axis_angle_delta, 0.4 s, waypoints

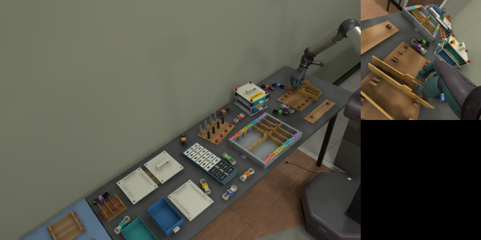R 565 -138 57, 0 -2 -100, -1 100 -2, 15, tips 15 32 124, 23 62 126, 6 62 125, -10 41 66, -21 40 59. Base. Camera -277 1386 1298, 63 -41 -66, -63 -77 -12

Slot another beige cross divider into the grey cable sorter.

position: 0.0 0.0 -1.2; rotation: -0.62 -0.77 -0.11 0.1; gripper: 1.6; thumb: 0.0 0.0 0.0; index: 0.0 0.0 0.0; middle: 0.1 0.1 0.0; ring: 0.0 0.0 -0.1; little: 0.0 0.0 0.0
base: 0.0 0.0 0.0
